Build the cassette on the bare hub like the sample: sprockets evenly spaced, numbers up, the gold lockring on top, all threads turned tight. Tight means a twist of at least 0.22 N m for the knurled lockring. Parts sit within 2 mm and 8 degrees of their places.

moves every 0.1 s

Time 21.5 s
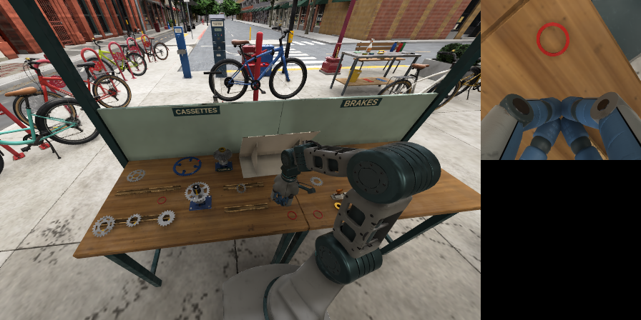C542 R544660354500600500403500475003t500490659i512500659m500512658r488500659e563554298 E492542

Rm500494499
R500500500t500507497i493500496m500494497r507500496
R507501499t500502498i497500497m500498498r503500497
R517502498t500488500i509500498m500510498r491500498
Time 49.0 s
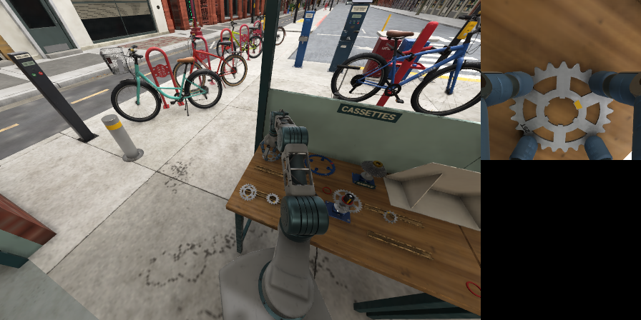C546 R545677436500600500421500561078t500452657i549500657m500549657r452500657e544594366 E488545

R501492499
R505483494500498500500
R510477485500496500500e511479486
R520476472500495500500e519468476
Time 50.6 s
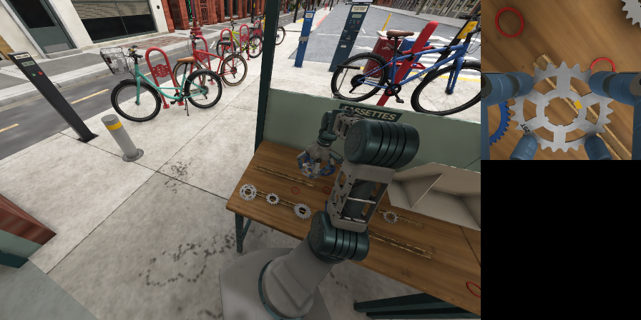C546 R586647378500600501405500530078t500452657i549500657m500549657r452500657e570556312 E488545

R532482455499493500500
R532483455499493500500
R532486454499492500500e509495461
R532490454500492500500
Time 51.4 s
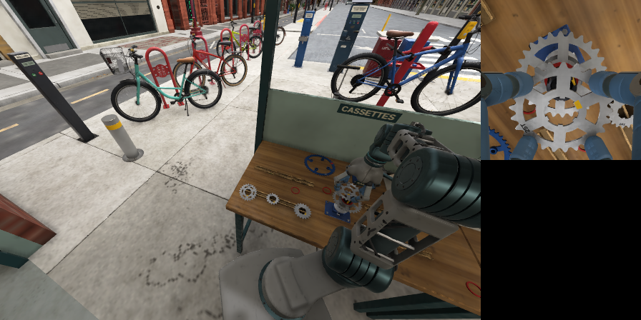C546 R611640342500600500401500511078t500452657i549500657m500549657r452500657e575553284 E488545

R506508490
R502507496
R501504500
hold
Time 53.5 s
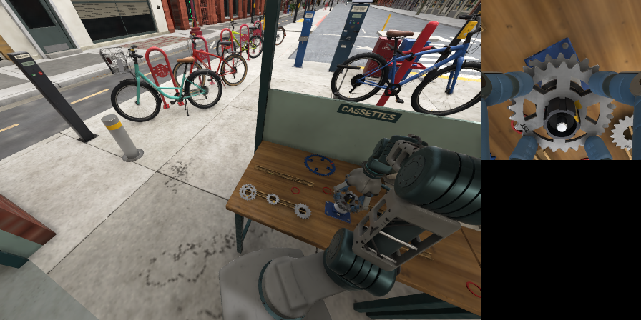C546 R613651340500600500400500510078t500452657i549500657m500549657r452500657e578553286 E488545

R500504500
R500502500
R500501500
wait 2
Rt500507499i489500498m500489498r511500498
Rt500502500i496500499m500495499r504500499
Rt500496500i503500500m500503500r496500500
Rt500494500i506500500m500506500r494500500
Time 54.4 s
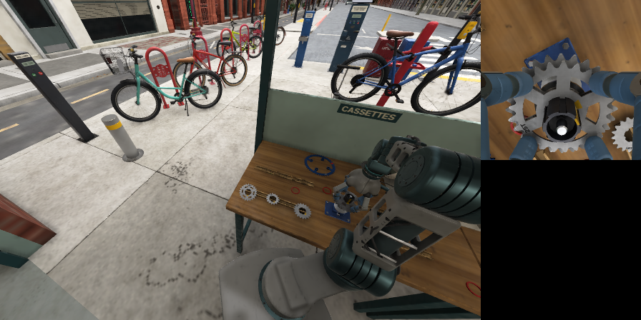C546 R613651340500600500400500510080t500451657i549500657m500549657r451500657e578553286 E488545

Rt500493500m500507500r493500500
Rt500494500i506500500m500507500r493500500
Rt500498500i505500500
Rm500503500r499500500
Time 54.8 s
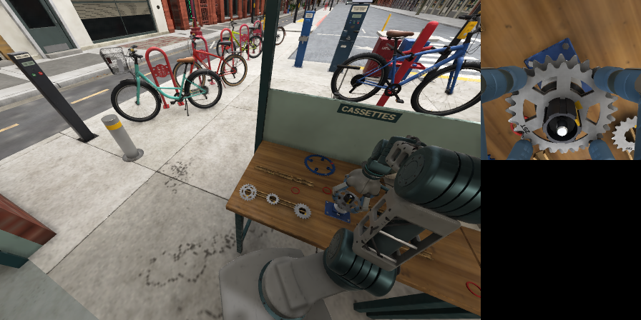C546 R613651340500600500400500510093t500444657i556500657m500556657r444500657e578553286 E488545

R500496500t500501500i501500500m500500501
R500489500i499500500m500498500
R500479500500505500500i498500500r501500500
R500468500500514500500
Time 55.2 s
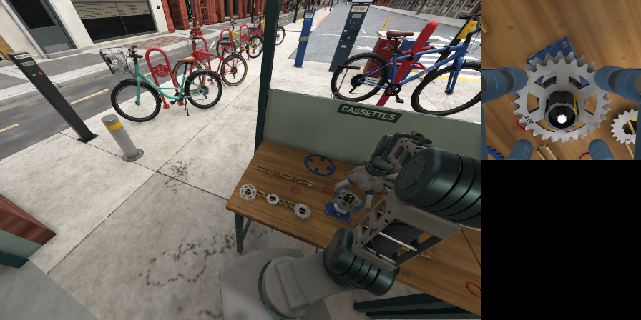C546 R613647340500600500401500512091t500445657i556500657m500555657r445500657e577553285 E488545

R500465506500525500500t500512500i489500500m500489500r512500500
R500469517500535500500i488500500m500488500
R499480529499541500500t500512500i488500500m500488500r512500500
R499492538499543500500t500511500i488500500m500488500r512500500
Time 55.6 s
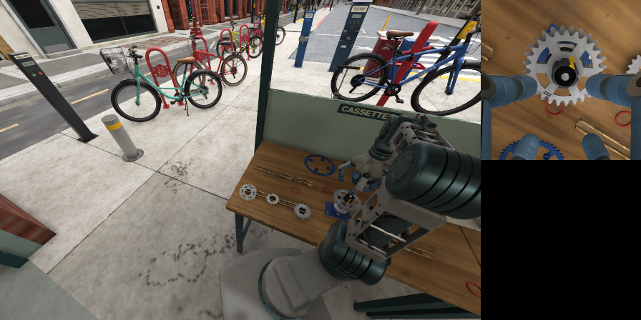C546 R613634348500600500422500562067t500458657i544500657m500544657r456500657e574553288 E488545

R500501542500543500500t500511500i488500500m500488500r511500500
R500507543500542500500t500502500i497500500m500496500r503500500e508507537
R499515538500543500500t500505499i492500498m500491498r508500498
R499525530500543499500t500501500i499500500m500499500r501500500
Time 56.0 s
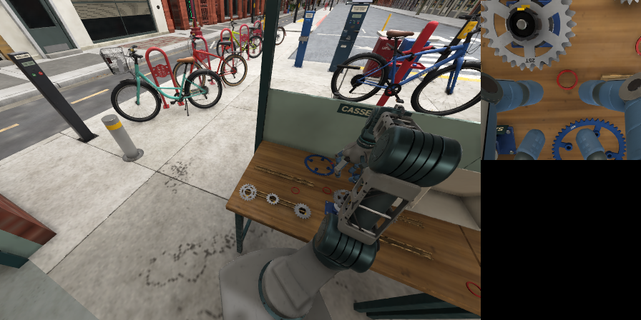C546 R612638365500600499473501596050t500465657i535500657m500534657r465500657e577555304 E488545

R500534521501543499500t500505500i494500499m500494499r506500499
R500539512501543499500t500501501i499500501m500500501r501500501
R500540505501543500500t500501500i497500500m500497500r502500500
R500539502501543500500i502500501m500501501r498500501
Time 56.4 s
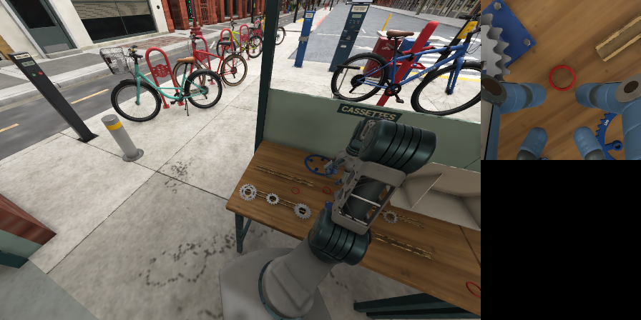C546 R613655370500600500535501594045t500467657i532500657m500532657r467500657e578558314 E488545

R500533501500537500500i501500500r500500501
R500524500500527500500
R500516500500516499500m500501500
R499511500
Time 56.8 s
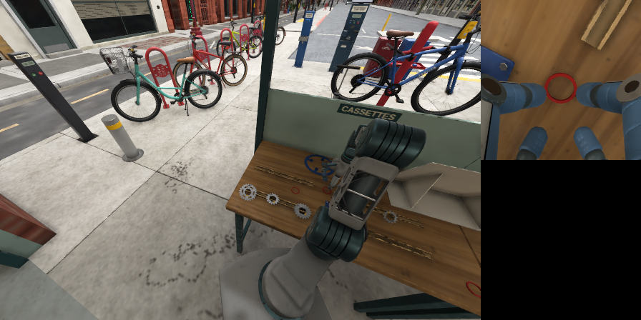C546 R613664370500600499565501576046t500468657i533500657m500533658r467500658e580560319 E488545

R499506500501501500500
hold
hold
R500500500
hold
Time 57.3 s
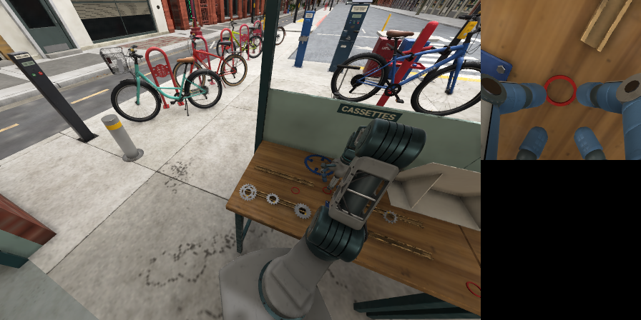C546 R612665370500600500565500576046t500468657i533500657m500533658r467500658e580561319 E488545

R500501500
R500507500
R499514500
R499520500
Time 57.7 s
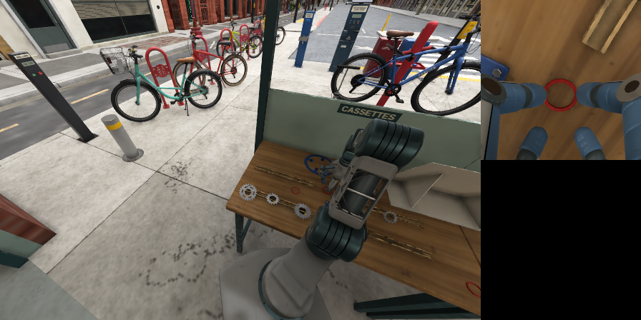C546 R612669370500600500565500576046t500468657i533500657m500533658r467500658e581561321 E488545

R499521499
R499519499
R500514499
R500509500
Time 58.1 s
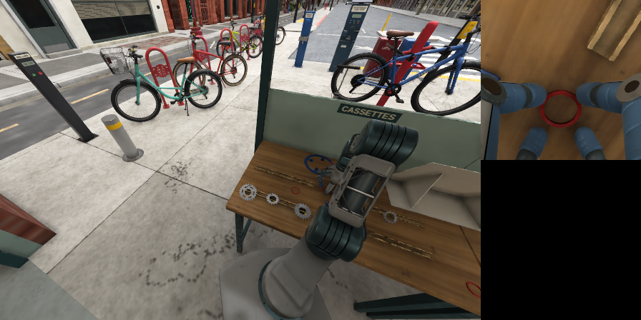C546 R612677370500600500565500576046t500468657i533500657m500533658r467500658e583564324 E488545

R500506500
hold
hold
Rr499500500
Rt500504500i496500500m500495500r505500500
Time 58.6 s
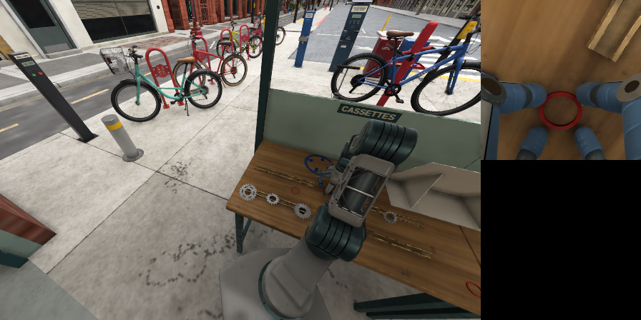C546 R612677370500600500565500576046t500468657i533500657m500533657r467500657e583564325 E488545

hold
hold
Rt500504500i496500500m500495500r505500500
Rt500504500i496500500m500495500r505500500
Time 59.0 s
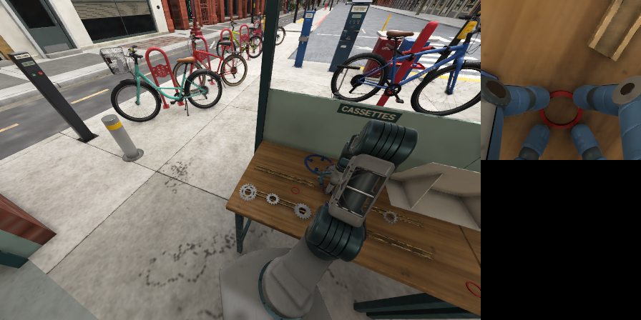C546 R612677370500600500565500576035t500473657i529500657m500527657r472500658e583564325 E488545

Ri496500500m500495500r505500500
Rt500504500i496500500m500495500r505500500
Rt500504500i496500500m500495500r505500500
R499502500t500504500i496500500m500495500r505500500
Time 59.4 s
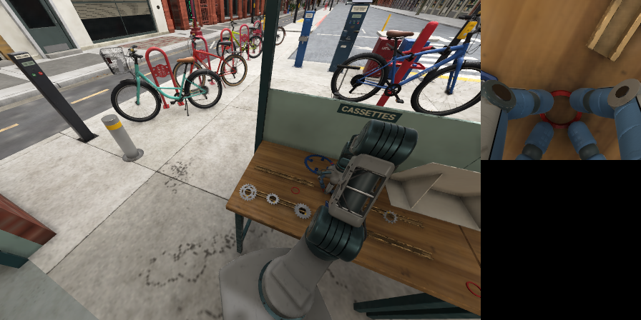C546 R612677370500600500565500576026t500477657i524500657m500523658r477500658e583564325 E488545

Rt500501501i496500501m500494500r506500500
Rt500498501i496500501m500495500r506500500
Rt500498500i496500500m500495500r505500500
Ri494500500m500500499r500500499
Rt500503499i497500498m500496498r504500498
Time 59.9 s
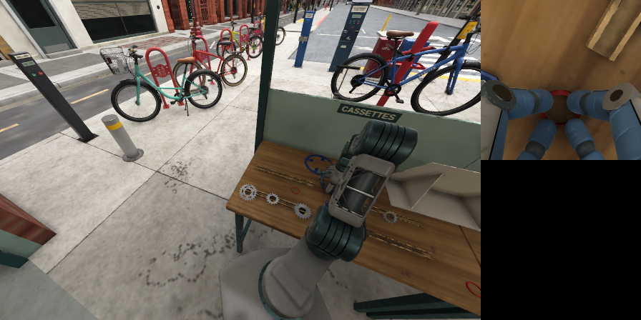C546 R612677370500600501565500576024t500476657i521500658m500519658r479500658e583564325 E488545

Rt500506498i492500496m500491496r509500496
Rt500509497i489500494m500487494r514500494
Ri487500494m500486493r515500493
Rt500509496
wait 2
R500499499
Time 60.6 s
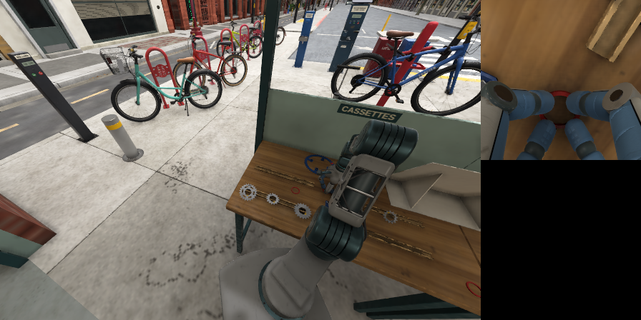C546 R612677370500600500565500576022t500478657i521500658m500519658r479500658e583564325 E488545

R500493499
R500481499t500507497i489500495m500488494r513500494
R500469498t500506498i491500496m500489496r511500496
R500460495
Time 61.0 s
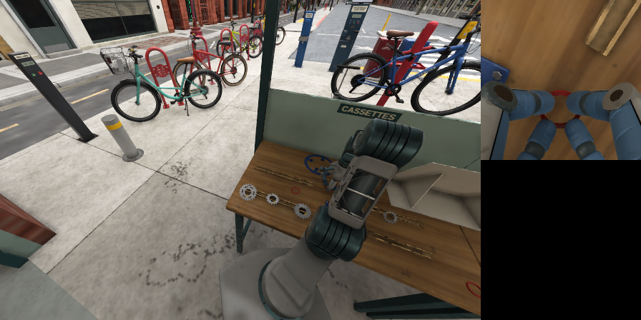C546 R612668369500600500565500576022t500478657i521500658m500519658r480500658e581561321 E488545

R500455492t500507497i489500495m500488495r512500495e490487475
R501453490i488500495m500487494r513500494e491488474
R501454488t500508497i487500494m500486493r515500493e490490476
R500459481e489490474
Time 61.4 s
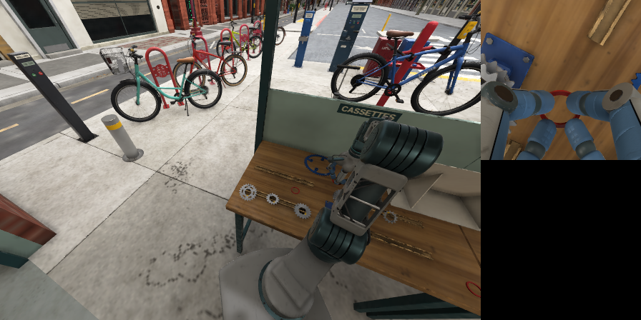C546 R612648365500600501565499576022t500478657i521500658m500519658r480500658e576556310 E488545

R500466471e489491469
R501475461t500508496
R502484457
R501494460
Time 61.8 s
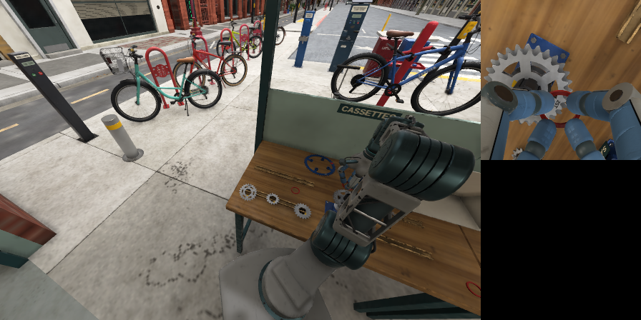C546 R613639351500600501565499576022t500478657i521500658m500519658r480500658e571553295 E488545

R501502466
R501507478
R500509489
R500507496
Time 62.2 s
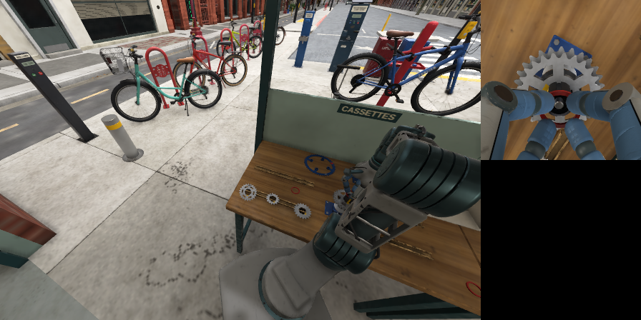C546 R613642340500600500565500576022t500478657i521500658m500519658r480500658e569552288 E488545

R500505499
hold
hold
hold
R500501500
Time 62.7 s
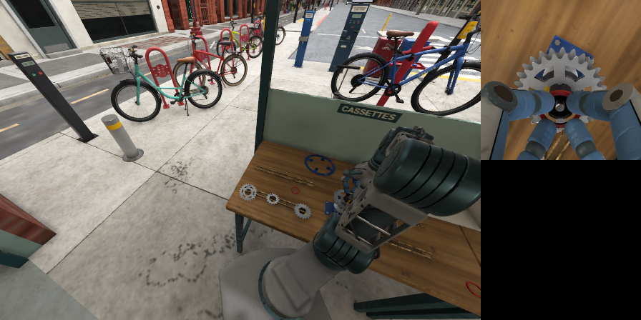C546 R613642340500600500565500576022t500478657i521500658m500519658r480500658e569552289 E488545

R499503500
R499504500
R500504500
R500504500
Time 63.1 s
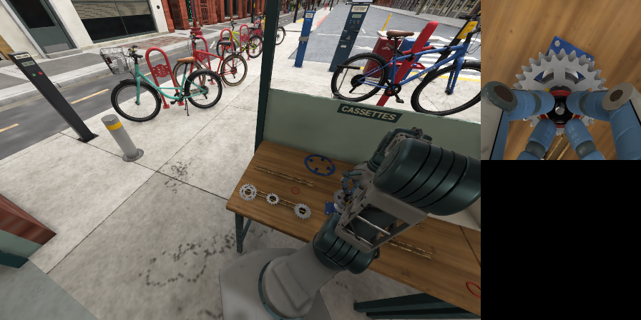C546 R613644340500600500565500576022t500478657i521500658m500519658r480500658e570552289 E488545

R500503500
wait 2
R500500500r514500493
Rt500504498i492500496m500492495r509500495
Rt500497500i502500499m500503498r498500498
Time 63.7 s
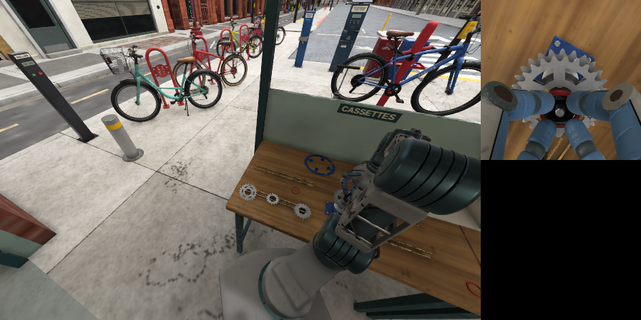C546 R613645340500600500565500576022t500478657i521500658m500519658r480500658e570552289 E488545

Rt500492500i509500500m500511499r491500499
Rt500491501i510500500m500512500r489500500
hold
Rt500498500m500504500r495500500
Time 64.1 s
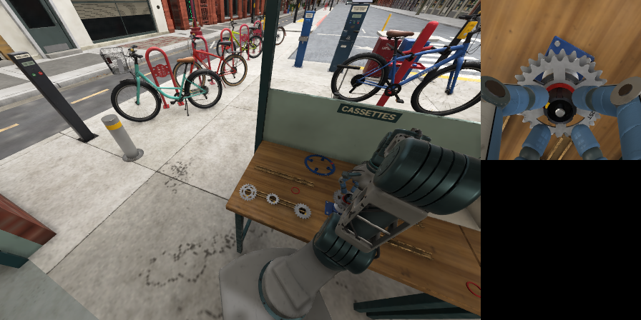C546 R613645340500600500565500576041t500470658i529500657m500529657r471500657e570552289 E488545

Rm500501500r499500500
R500499500t500495500i506500500m500506500r495500500
R499493500t500482500i517500500m500517500r483500500
R496487501t500478500i522500500m500522500r478500500
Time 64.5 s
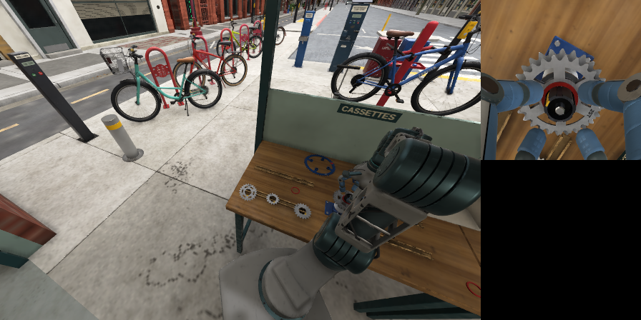C546 R613643340500600500565500576061t500459658i539500658m500539658r461500658e569552289 E488545

R484486503500502499500m500518500
R469489506501504499500
R453495510502506499500t500497500
R444501511503507499500r498500500e476503483
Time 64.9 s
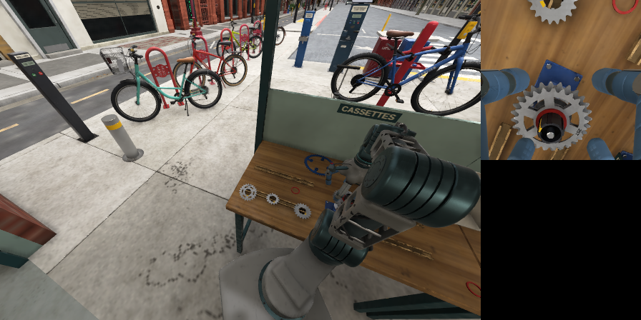C546 R598639343502600502570497572087t500447658i553500657m500553657r447500657e561552285 E488545

R440507512503508499500e479505483
R440511512504508500500
R440515512504507500500
R442516512503507500500
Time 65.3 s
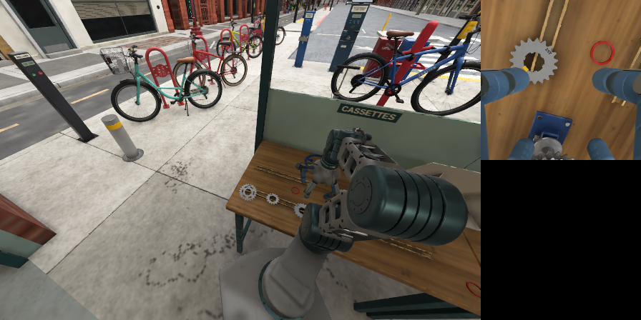C546 R573644348504600507577492563088t500447658i553500657m500553657r447500658e553555278 E488545

R448514510503507500500
R455512509503506500500e510501501
R457512509503506500500e527496509
R452514510503506500500e525493521
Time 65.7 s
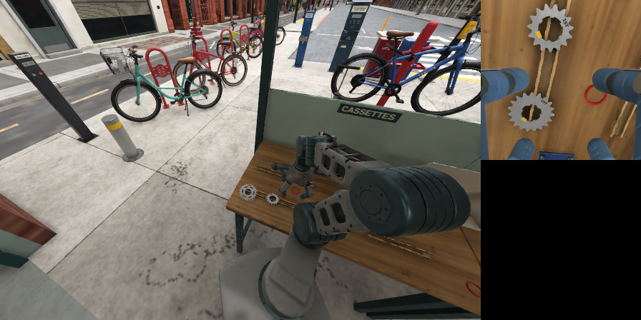C546 R553650353506599511583489555088t500447658i553500657m500553657r447500658e556555280 E488545

R444516511504507500500e512493531
R440517512504508500500e499493538
R442516512504508501500e487494542
R443516512504508501500e477497542
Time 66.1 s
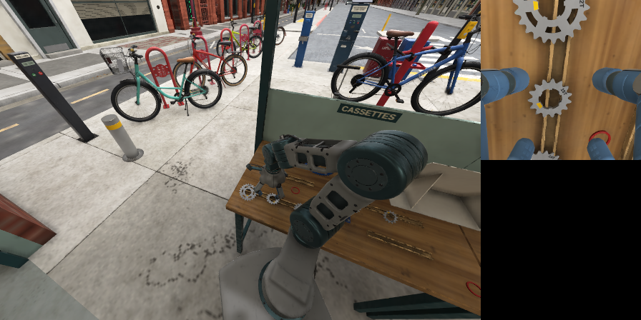C546 R528657358508598515589486544088t500447658i553500657m500553657r447500658e556552295 E488545

R445515511505507501500e470500537
R453513509505507501500e469503527
R464510507504507501500e472503519
R474508505503506501500e479503513
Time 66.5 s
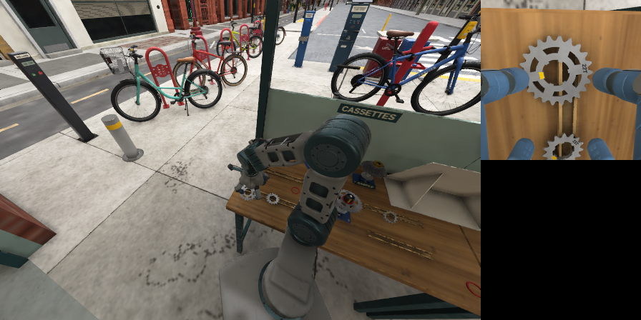C546 R512662361510598520592484535088t500447658i553500657m500553657r447500658e544553308 E488545

R482505504
R489503503501501500500
R493502502
hold
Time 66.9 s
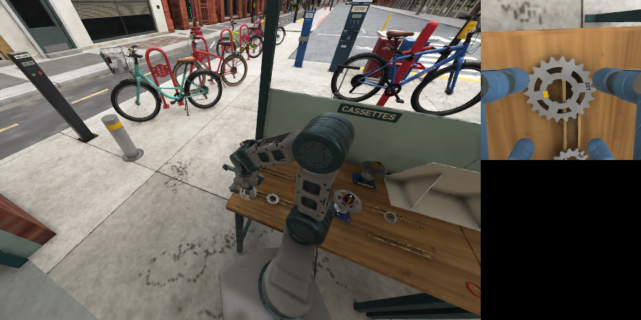C546 R506663362510597521593483532088t500447658i553500657m500553657r447500658e538553311 E488545

hold
hold
R500500500
R500502500
